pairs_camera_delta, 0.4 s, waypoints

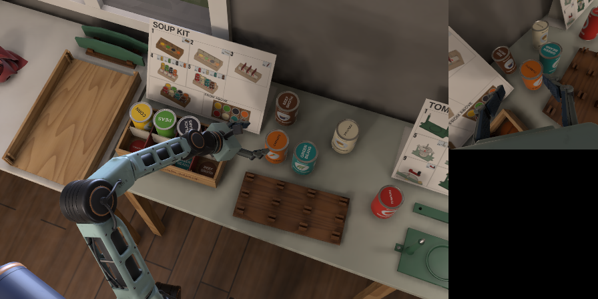R 91 -34 1566, 65 -8 76, 52 77 -37, 97. Camera 1575, -6 -40 -92

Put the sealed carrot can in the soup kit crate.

position x=+37 y=+6 z=-2 rotation rx=+0.7 ry=+5.6 rz=+13.6
